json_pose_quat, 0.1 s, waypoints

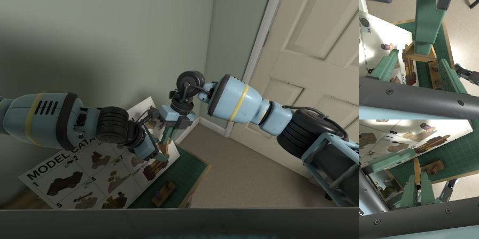R 407 42 201, -32 38 -87, 42 -77 -48, 8. L 390 66 173, 23 -44 -87, -88 -47 0, 72. Base. Camera 89 -1 643, 68 0 -73, -1 -100 0
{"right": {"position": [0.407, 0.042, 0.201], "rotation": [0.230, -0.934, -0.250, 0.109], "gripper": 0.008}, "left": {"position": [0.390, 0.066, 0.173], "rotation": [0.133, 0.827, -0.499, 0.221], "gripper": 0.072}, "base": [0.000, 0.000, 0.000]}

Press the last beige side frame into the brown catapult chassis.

{"right": {"position": [0.411, 0.037, 0.213], "rotation": [0.236, -0.933, -0.251, 0.108], "gripper": 0.000}, "left": {"position": [0.387, 0.072, 0.185], "rotation": [0.133, 0.826, -0.503, 0.216]}}
